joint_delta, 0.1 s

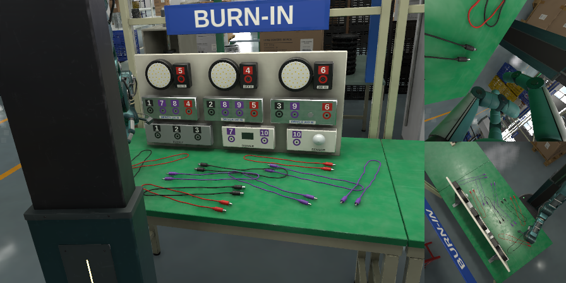R joints -10 24 73 2 -101 -162, 394 92 164, -70 9 -71, -70 9 70, 37, tips 0 30 106, 22 13 152, -22 13 153. Torso joints 845. Base. Camera -819 -360 676, 92 9 -39, 7 -100 -7

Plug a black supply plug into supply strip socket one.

R501500500501500501499t500500500i500500500m500500500 T497 B500500500
